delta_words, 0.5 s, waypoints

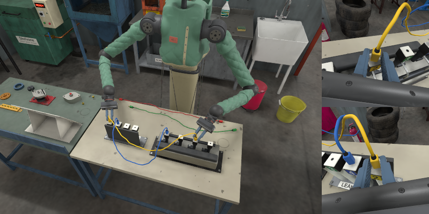R -380 1108 960, 8 44 -89, -100 0 -9, 20. L 203 1093 782, -62 46 -64, -72 0 70, 24. Base. Camera 2147, -2 72 69, 100 2 0

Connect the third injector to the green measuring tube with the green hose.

R right 1 up 7 away 11 tipaway 2 ccw 1 tipleft 1 open 5 L right 7 up 8 away 7 tipright 1 open 1 B500500500
